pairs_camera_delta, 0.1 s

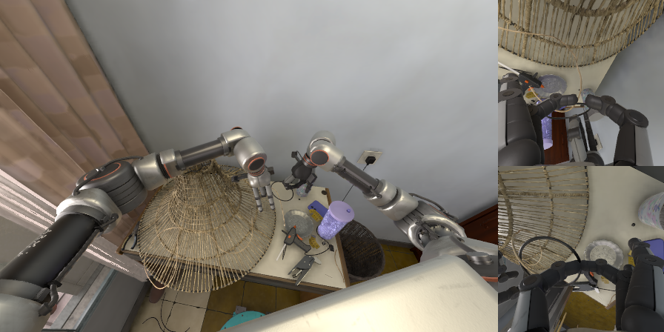R 176 94 698, -29 72 63, 89 -5 46, 0, tips 0 -9 129, 23 78 145, 0 6 131, -23 78 145. L 60 79 668, 24 47 85, -8 -86 50, 9, tips 0 15 129, 23 -94 137, 0 -12 130, -23 -93 137. Base. Head -14 45. Camera 741, 0 -71 -71

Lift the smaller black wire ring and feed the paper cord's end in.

R: position x=+0 y=+0 z=+0 thumb thumb_x=+0 thumb_y=+17 thumb_z=-14 index index_x=+0 index_y=+0 index_z=+0 middle middle_x=+0 middle_y=-27 middle_z=-24 ring ring_x=+0 ring_y=+0 ring_z=+0 | L: grip=+15 thumb thumb_x=+0 thumb_y=+7 thumb_z=+1 index index_x=+0 index_y=-6 index_z=-5 middle middle_x=+0 middle_y=-9 middle_z=+1 ring ring_x=+0 ring_y=-10 ring_z=-7 | base forward=+0 left=+0 turn_left=+0.0 | head pan=+0.1 tilt=+0.0
